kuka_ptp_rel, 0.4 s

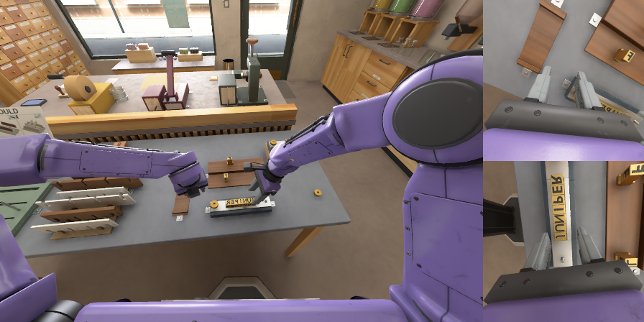R joints 145 -7 15 113 47 -41 74, 430 -51 919, -8 39 -92, 98 20 1, 46. L joints 129 42 49 128 66 78 81, 434 165 947, 26 11 -96, 40 -92 0, 42. Torso joints 744. Base. Camera 128 -1 1458, 66 -1 -75, -1 -100 0

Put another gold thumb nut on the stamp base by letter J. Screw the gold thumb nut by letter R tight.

R: PTP_REL {A1 -0.94, A2 2.03, A3 -8.35, A4 -1.91, A5 -10.34, A6 -4.43, A7 -11.42}
L: PTP_REL {A1 -10.11, A2 -3.77, A3 7.28, A4 -6.24, A5 7.90, A6 0.61, A7 24.08}
